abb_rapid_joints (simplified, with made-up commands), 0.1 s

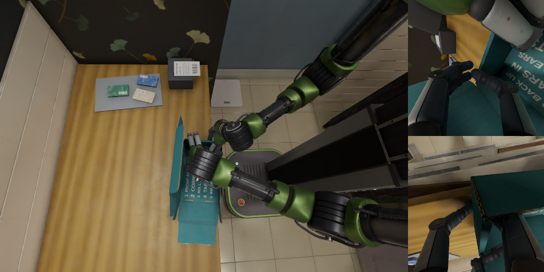R joints -32 -9 96 -35 -93 -48, 416 -95 880, 32 13 -94, 4 99 15, 6, tips 0 -13 145, 12 11 145, -12 11 145. L joints -26 7 83 11 -82 -57, 484 -99 941, 13 -79 -60, -8 59 -80, 0, tips 0 0 138, 12 -13 146, -12 -14 146. Torso joints 792. Base. Camera 505 143 1675, -8 -33 -94, -100 6 7
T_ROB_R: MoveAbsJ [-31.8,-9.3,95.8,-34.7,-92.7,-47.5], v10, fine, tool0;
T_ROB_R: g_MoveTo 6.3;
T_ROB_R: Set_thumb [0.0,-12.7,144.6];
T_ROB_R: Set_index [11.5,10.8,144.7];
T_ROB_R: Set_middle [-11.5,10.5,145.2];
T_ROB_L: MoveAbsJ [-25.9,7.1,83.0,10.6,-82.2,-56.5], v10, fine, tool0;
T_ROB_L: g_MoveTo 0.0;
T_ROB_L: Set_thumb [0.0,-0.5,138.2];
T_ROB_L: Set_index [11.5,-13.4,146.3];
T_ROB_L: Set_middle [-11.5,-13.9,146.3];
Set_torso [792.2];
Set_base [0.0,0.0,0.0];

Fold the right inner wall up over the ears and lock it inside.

T_ROB_R: MoveAbsJ [-31.5,-9.2,95.6,-34.7,-92.6,-47.9], v30, fine, tool0;
T_ROB_R: g_MoveTo 0.0;
T_ROB_R: Set_thumb [0.0,-6.7,142.6];
T_ROB_R: Set_index [11.5,4.1,142.5];
T_ROB_R: Set_middle [-11.5,6.4,143.3];
T_ROB_L: MoveAbsJ [-25.9,7.4,80.7,10.2,-81.4,-56.6], v150, fine, tool0;
T_ROB_L: g_MoveTo 44.0;
T_ROB_L: Set_thumb [0.0,47.4,149.2];
T_ROB_L: Set_index [11.5,-14.2,146.4];
T_ROB_L: Set_middle [-11.5,-13.9,146.7];
Set_torso [790.7];
Set_base [0.1,-0.2,0.0];
